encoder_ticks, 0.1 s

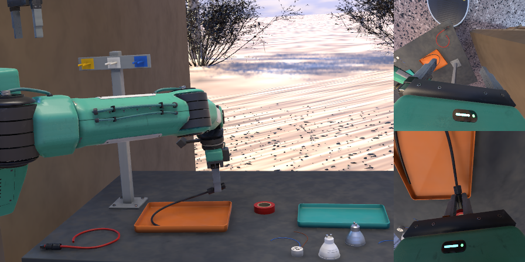R joints 87 6 -104 48 -86 76 -96, 765 -53 81, 5 -3 -100, 66 75 1, 15. L joints -9 137 53 111 148 -98 54, 362 224 561, 0 0 -100, 0 100 0, 110. Torso joints 620. Camera -316 -1181 574, 65 73 -20, 73 -68 -6
3032,2118,868,2597,1064,2917,955,15,1941,3612,2656,3313,3727,929,2658,110,620

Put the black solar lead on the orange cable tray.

2992,2097,892,2522,1099,2918,928,0,1942,3612,2656,3314,3728,929,2658,110,620
